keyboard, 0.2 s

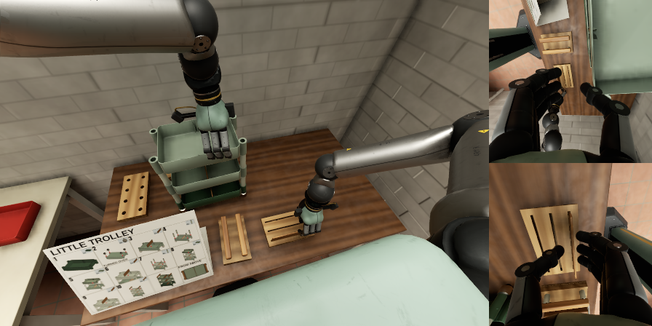R 229 725 263, 2 100 -9, 23 -9 -97, 19, tips 0 -19 145, 23 17 146, 0 18 147, -23 18 146. L -66 396 361, 10 99 -12, -1 12 99, 30, tips 0 25 145, 23 -22 146, 0 -23 146, -23 -23 147. Base. Camera 830, 0 79 61, 100 0 0

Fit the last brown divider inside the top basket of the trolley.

R> d1 f15 s4 q1 x7 thumb 0 7 -2 index 0 -2 -1 middle 0 -3 -1 ring 0 -3 -1
